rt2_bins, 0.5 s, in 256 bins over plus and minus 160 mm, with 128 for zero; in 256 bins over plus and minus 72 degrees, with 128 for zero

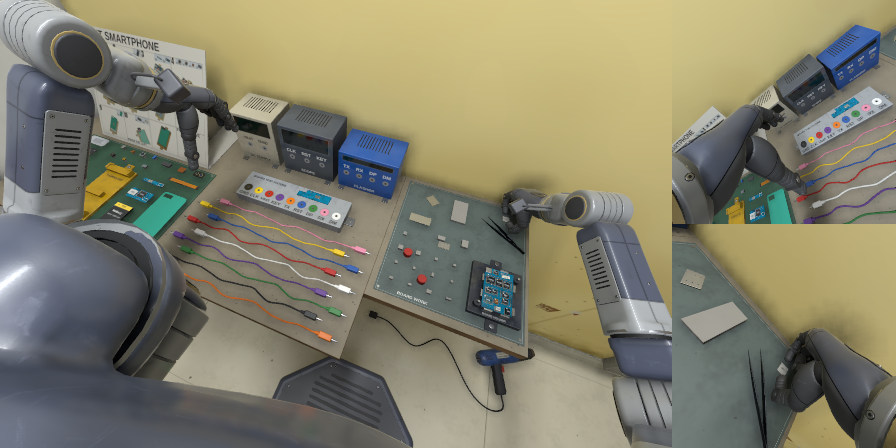R 633 -231 -4, 3 1 -100, 96 29 3, 13, tips 18 27 106, 17 67 108, 6 43 75, -10 40 66, -21 39 60. L 390 393 236, 0 0 -100, -100 0 0, 96, tips 15 12 123, 21 -106 124, 4 -106 125, -13 -107 122, -28 -104 102. Base. Camera 98 28 567, 52 21 -83, 37 -93 0

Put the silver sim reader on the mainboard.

0 128 128 128 128 128 128 245 129 132 128 129 121 128 128 128 128 128 128 128 128 128 128 128 128 128 128 128 128 0 128 128 128 128 128 128 128 128 128 128 128 128 128 128 128 128 128 128
